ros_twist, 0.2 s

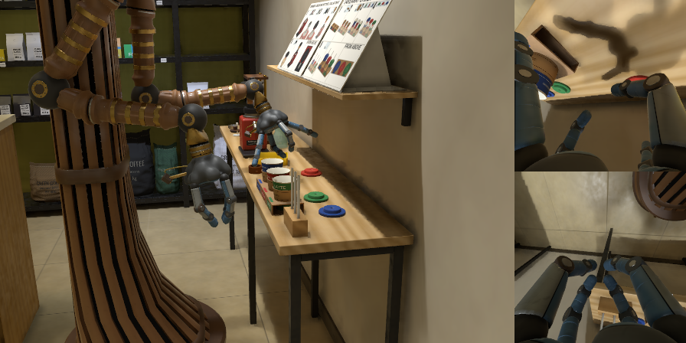R 257 -399 69, 20 -19 -96, 71 71 1, 25, tips 0 -22 179, 23 0 179, 0 23 179, -23 0 179. L 575 151 106, 39 -41 -82, -18 84 -51, 59, tips 0 40 171, 144 0 160, 0 -39 170, -146 0 157. Base. Camera 149 -1730 578, 16 95 -27, 99 -17 -2

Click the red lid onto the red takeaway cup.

right_twist: {linear: {x: 0.000, y: 0.000, z: 0.000}, angular: {x: 0.00, y: 0.00, z: 0.00}}
right_gripper: {position: 0.026}
right_thumb: {thumb_x: 0.000, thumb_y: 0.000, thumb_z: 0.000}
right_index: {index_x: 0.000, index_y: 0.000, index_z: 0.000}
right_middle: {middle_x: 0.000, middle_y: 0.000, middle_z: 0.000}
right_ring: {ring_x: 0.000, ring_y: 0.000, ring_z: 0.000}
left_twist: {linear: {x: 0.092, y: 0.098, z: -0.078}, angular: {x: -0.17, y: 0.42, z: 0.54}}
left_gripper: {position: 0.060}
left_thumb: {thumb_x: 0.000, thumb_y: 0.000, thumb_z: 0.000}
left_index: {index_x: -0.009, index_y: 0.000, index_z: 0.005}
left_middle: {middle_x: 0.000, middle_y: 0.000, middle_z: 0.000}
left_ring: {ring_x: 0.000, ring_y: 0.000, ring_z: 0.000}
cmd_vel: {linear: {x: 0.000, y: 0.000}, angular: {z: 0.00}}
